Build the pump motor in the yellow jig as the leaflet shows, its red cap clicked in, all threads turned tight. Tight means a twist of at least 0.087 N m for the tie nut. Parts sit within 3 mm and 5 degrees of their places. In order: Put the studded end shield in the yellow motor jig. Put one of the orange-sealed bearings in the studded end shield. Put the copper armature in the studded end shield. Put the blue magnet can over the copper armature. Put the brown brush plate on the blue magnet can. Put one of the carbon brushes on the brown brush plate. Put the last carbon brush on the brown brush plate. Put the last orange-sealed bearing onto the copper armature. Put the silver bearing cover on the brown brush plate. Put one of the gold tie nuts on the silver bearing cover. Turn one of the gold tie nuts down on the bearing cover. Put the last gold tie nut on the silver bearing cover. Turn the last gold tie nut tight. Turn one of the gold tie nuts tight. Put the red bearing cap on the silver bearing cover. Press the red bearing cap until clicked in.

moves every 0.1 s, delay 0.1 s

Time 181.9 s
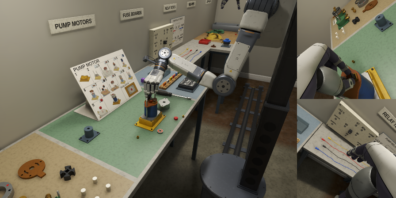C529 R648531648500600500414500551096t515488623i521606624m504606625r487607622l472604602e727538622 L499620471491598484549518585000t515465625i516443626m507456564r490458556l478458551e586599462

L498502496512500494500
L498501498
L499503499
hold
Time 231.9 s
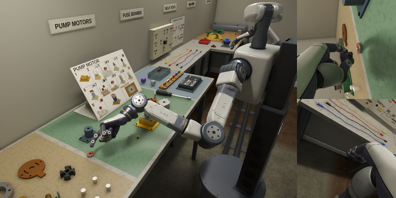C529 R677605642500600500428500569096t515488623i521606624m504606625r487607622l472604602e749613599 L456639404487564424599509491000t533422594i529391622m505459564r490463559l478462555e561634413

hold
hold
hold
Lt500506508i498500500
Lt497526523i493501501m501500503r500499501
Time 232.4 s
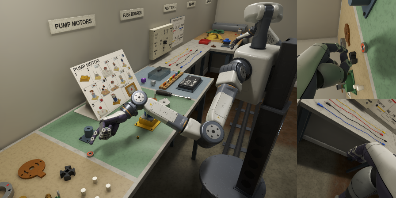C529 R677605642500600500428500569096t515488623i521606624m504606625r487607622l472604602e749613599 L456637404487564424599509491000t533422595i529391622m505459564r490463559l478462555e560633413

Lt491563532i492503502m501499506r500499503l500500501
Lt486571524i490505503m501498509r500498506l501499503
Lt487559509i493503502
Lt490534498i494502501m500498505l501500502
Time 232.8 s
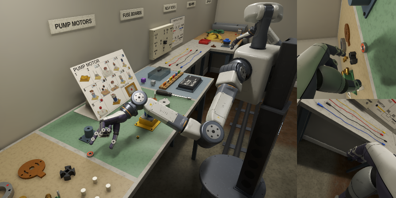C529 R677605642500600500428500569096t515488623i521606624m504606625r487607622l472604602e749613599 L456637404487564424599509491044t523484628i519393624m506458571r490461563l478462557e560633413

Lt494520495l500500501
Lm500499501r500499501l500500501
L499500500501500500500t499497499i500505501r500499501l500499502
L497500500504499500500t500487500i500512501r500499501
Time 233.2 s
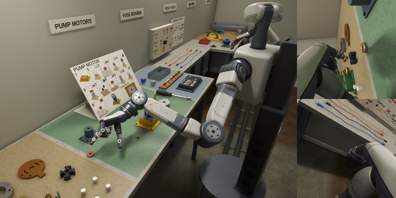C529 R677605642500600500428500569096t515488623i521606624m504606625r487607622l472604602e749613599 L456637404487564424599509491069t515510623i515396624m506457575r490460565l478462558e560633413

L493501500509497500500t500484497i500512501e492494502
L489501500514495500500t500487491
L486501500518494500500t500487483i500509490
L485502499520494500500t500491486i500510486
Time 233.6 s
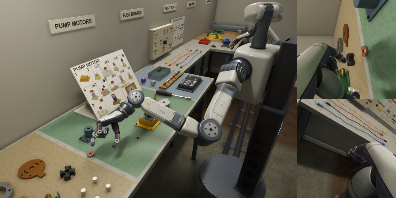C529 R677605642500600500428500569096t515488623i521606624m504606625r487607622l472604602e749612599 L454638404491573432599510497044t515492619i515409626m506456574r490460566l478461560e557631413

L485503499520494500500i501511483
L486503499520494500500t500496496i501507489
L485503499520493500500t501492498i501506500m500500499r500500499l501500499
L485502498520493500500t500498500i500502499m500500499r499500500l501500500
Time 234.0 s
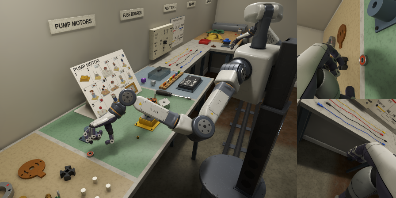C529 R677605642500600500428500569096t515488623i521606624m504606625r487607622l472604602e749612599 L448640405496588453599509507029t516483607i516423608m506456574r490460566l478461560e551629417

L485503498520494500500m500500499r500500501
L486503499520494500500t500502500m500500501r500500501
L486504499520494500500m500500501
L485503498520493500500
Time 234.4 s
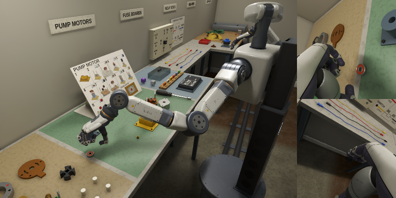C529 R677605642500600500428500569096t515488623i521606624m504606625r487607622l472604602e749612599 L443641405499597478598505518026t516482607i516425608m506456574r490460566l479461560e545625420

L486506498519494500500
L490512499513496501500
L495518500507498501500
L498516500
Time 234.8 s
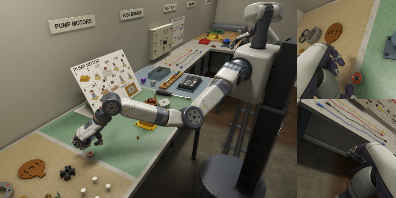C529 R677605642500600500428500569096t515488623i521606624m504606625r487607622l472604602e749612599 L438644406500600499597500525026t516482606i516424608m506456574r490460566l479461560e540620423

hold
L500501500500500500500
hold
hold
L500508500
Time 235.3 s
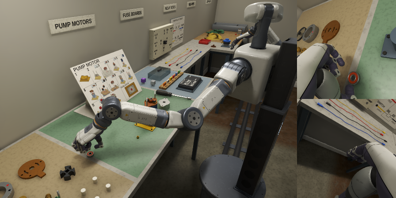C529 R677605642500600500428500569096t515488623i521606624m504606625r487607622l472604602e749612599 L438647406500600500597500525026t516482606i516424608m506456575r490460566l479461560e540622423

L501517500
L501523500
L501520500
L500512500
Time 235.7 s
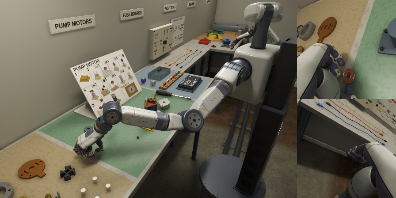C529 R677605642500600500428500569096t515488623i521606624m504606625r487607622l472604602e749612599 L438653406500600500597500525026t516482606i516424608m506456575r490460566l479461560e541624424

hold
L500501500
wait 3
Lt501496500i501505500
hold
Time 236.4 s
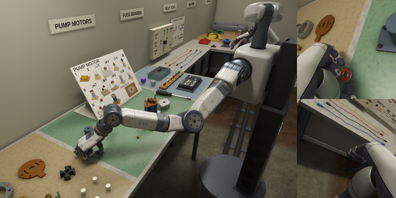C529 R677605642500600500428500569096t515488623i521606624m504606625r487607622l472604602e749612599 L438655406500600500597500525026t516482606i516425607m506456575r490460566l479461560e541625424

hold
Lt500498500i500505500
Li500505500
Lt500499500
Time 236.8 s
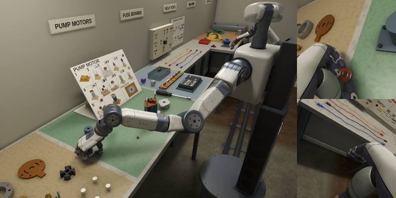C529 R677605642500600500428500569096t515488623i521606624m504606625r487607622l472604602e749612599 L438655406500600500597500525019t517477606i517431607m506456575r490460566l479461560e541625424

Lt500497500i500504500
Lt500496500i500504501
Li500500501
Lt500499499i500501499m500500499r500500499l500500499
L500500500t501497498i501503498m500500497r500500497l500500497
L500497500
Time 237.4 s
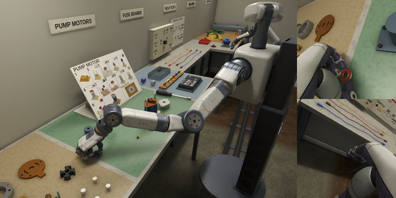C529 R677605642500600500428500569096t515488623i521606624m504606625r487607622l472604602e749612599 L438655406500600500597500525015t517475606i517434607m506456574r490460566l479461559e541625424

L500492500i501505499m500500497r500500497
L500486500m500500497r500500497l501499497
L500484500t499498500m500500497r500500497
L500488500m500500497r500500497
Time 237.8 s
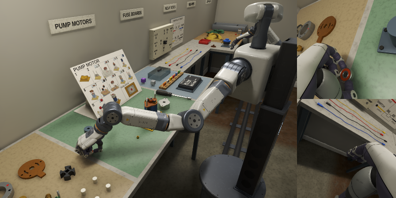C529 R677605642500600500428500569096t515488623i521606624m504606625r487607622l472604602e749612599 L438652406500600500597500525014t518474606i518434608m506456570r490460562l479461556e541625424

L500495500t499498499m500500497r500500497l500500498
hold
Lm500500497r500499498l500499498
hold
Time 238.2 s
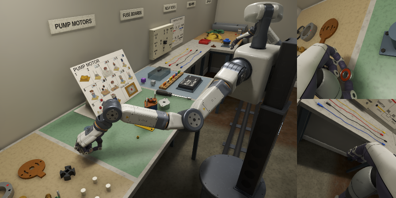C529 R677605642500600500428500569096t515488623i521606624m504606625r487607622l472604602e749612599 L438650406500600500597500525014t517474607i518434608m506456567r490460559l479460553e540623424

R500499500 L500498500
R500496500e500497500 L500496500m500499499r499499499e501494498
R500492500e500492500 L500492500e501489498
R500487500e500487500 L500487500e501485498
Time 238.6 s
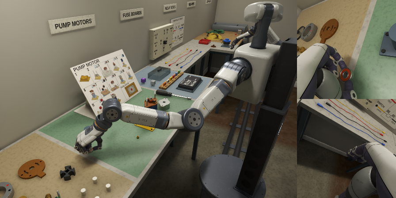C529 R677604642500600500428500569096t515488623i521606624m504606625r487607622l472604602e749612599 L438649406500600500597500525014t517474607i518434608m506456565r490459558l479459552e540623423

R500483500e500483500 L500483500e500482500
R500478500e500478500 L500478500e500478500
R500474500e500474500 L500474500e500474500
R500471500e500472502 L500471500e499473500
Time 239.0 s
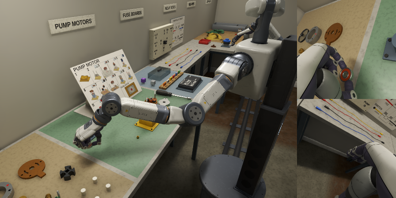C529 R677597642500600500428500569096t515488623i521606624m504606625r487607622l472604602e749606599 L438642406500600500597500525014t517474607i518434608m506455564r490458558l479459552e540616423

R500470500e499473503 L500470500e499473499
R500472500e499474503 L500470500e499474500
R500475500e500476501 L500474500e500475500
R500476500e500476500 L500476500e500476500
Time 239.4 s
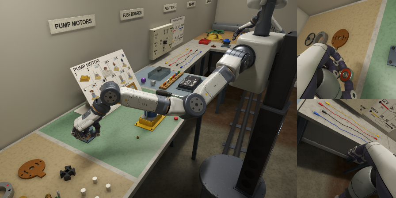C529 R677586642500600500428500569096t515488623i521606624m504606625r487607622l472604602e748596600 L438631406500600500597500525014t517474607i518434608m506455564r490458558l479459552e540606423

R500477500e500477499 L500478500e500477500
R500477500e500476499 L500477500e500476500
R500476500e500476499 L500476500e500476500
R500475500e500475500 L500474500e500475500
